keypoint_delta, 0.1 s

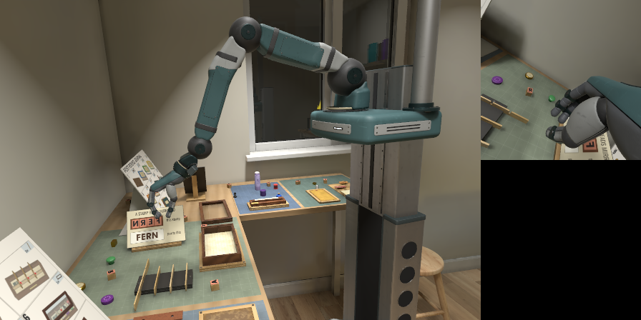R -259 343 847, -6 99 -13, -100 -6 2, 16, tips 15 31 124, 24 62 126, 6 62 126. Base. Camera 503, -1 21 98, 100 5 0

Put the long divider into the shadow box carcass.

R484528455501501498501500494t500500500i500500500m500500500
